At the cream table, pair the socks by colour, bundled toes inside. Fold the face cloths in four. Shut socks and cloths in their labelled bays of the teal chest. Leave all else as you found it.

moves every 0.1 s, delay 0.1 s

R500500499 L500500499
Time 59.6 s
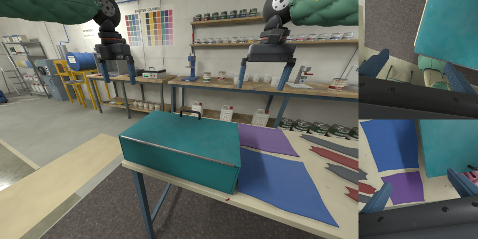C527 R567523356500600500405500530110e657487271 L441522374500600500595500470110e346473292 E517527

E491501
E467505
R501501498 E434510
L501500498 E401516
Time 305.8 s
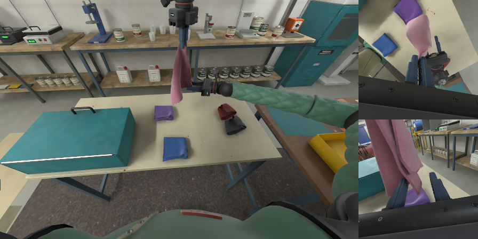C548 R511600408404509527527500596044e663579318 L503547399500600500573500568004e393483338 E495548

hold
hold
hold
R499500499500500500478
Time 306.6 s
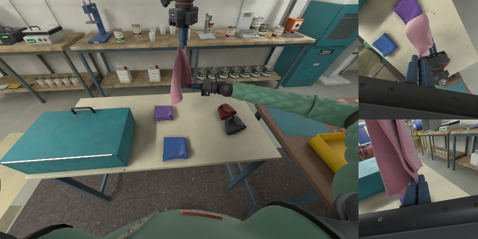C548 R511600408404509527527500596003e663579318 L503547399500600500573500568004e393483338 E495548

hold
hold
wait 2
R502500499500499498500 L499501498500499499500
R505501500500499496500 L499503497500498498500
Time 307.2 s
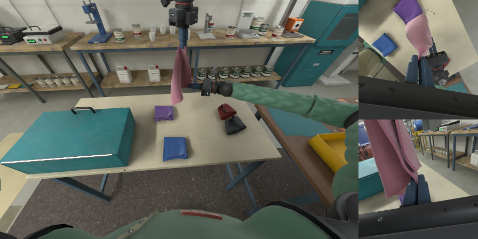C548 R511600408404509527527500596003e663579318 L503547399500600500573500568004e393483338 E495548

R509501502499498493500 L499505496500496497500
R512500502498497491500 L499507495500495496500
R516499502498495489500 L499508494501494495500
R518500502497495487500 L499509494501494495500e492505499
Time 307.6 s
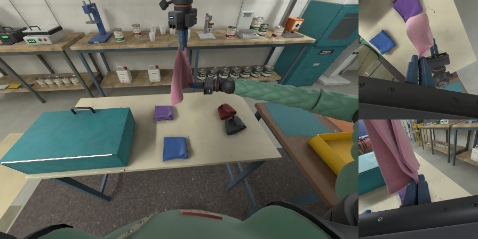C548 R515600409405517524525499597003e665569319 L503549398504600500570497572004e390484338 E495548

R518499501497495486500 L499509494500494494500e491505499
R518498501497495486500 L499509494500493494500e490507500
R518498500498495486500 L499509494500493494500e490508500
R518498500498495487500 L499509494500493494500
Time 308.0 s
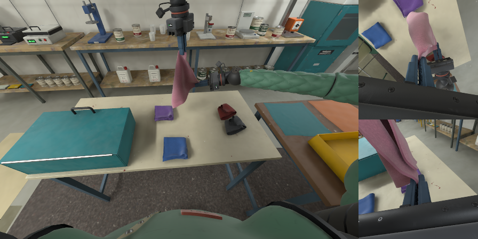C548 R523600410408535517518499598003e666552320 L503553396511599501562492578004e385486337 E495548

R518497498498495487500e496469503 L499509494500494494500
R518496496499495486500 L499509494500494494500
R519495493499495486500 L499510493499493494500
R519494490499495486500 L499508493499493494500
